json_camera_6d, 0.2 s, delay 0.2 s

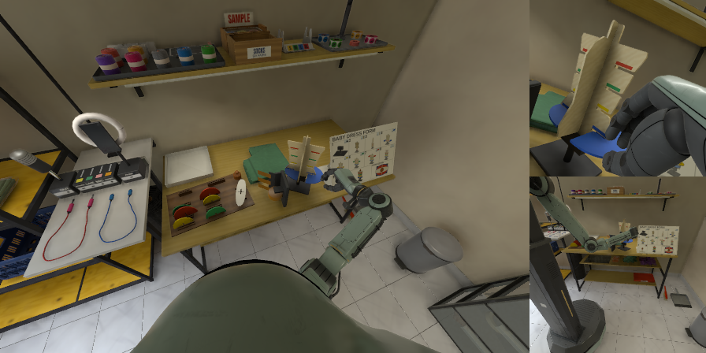R 292 28 845, -37 20 91, -11 -98 18, 14, tips 19 39 149, 31 72 150, 8 73 150, -13 49 79. Base. Head -10 49. Camera 1629, 0 -65 -76
{"arm": {"position": [0.292, 0.028, 0.845], "rotation": [-0.925, 0.032, -0.379, -0.106, -0.979, 0.176], "gripper": 0.014, "thumb": [0.019, 0.039, 0.149], "index": [0.031, 0.072, 0.150], "middle": [0.008, 0.073, 0.150], "ring": [-0.013, 0.049, 0.079]}, "base": [0.000, 0.000, 0.000], "head": [-0.173, 0.859]}

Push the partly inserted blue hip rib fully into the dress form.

{"arm": {"position": [0.282, 0.027, 0.843], "rotation": [-0.904, 0.330, -0.271, -0.356, -0.933, 0.053], "gripper": 0.014, "thumb": [0.019, 0.039, 0.148], "index": [0.031, 0.073, 0.149], "middle": [0.008, 0.073, 0.150], "ring": [-0.013, 0.049, 0.079]}, "base": [0.000, 0.000, 0.000], "head": [-0.173, 0.859]}
